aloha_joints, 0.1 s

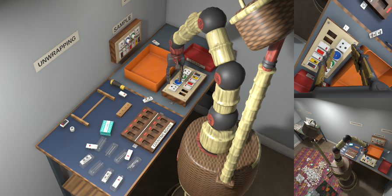R joints 56 7 39 98 -2 37 17, 301 -428 129, -1 0 -100, 95 33 -1, 56. Torso joints 254. Base. Camera 138 915 1474, 16 -64 -75, -97 -24 0
[0.975, 0.115, 0.673, 1.708, -0.032, 0.638, 0.291, 0.42, 0.254, 0.000, 0.000, 0.000]

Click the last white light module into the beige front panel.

[0.894, 0.147, 0.663, 1.673, -0.018, 0.647, 0.012, 0.42, 0.254, 0.000, 0.000, 0.000]
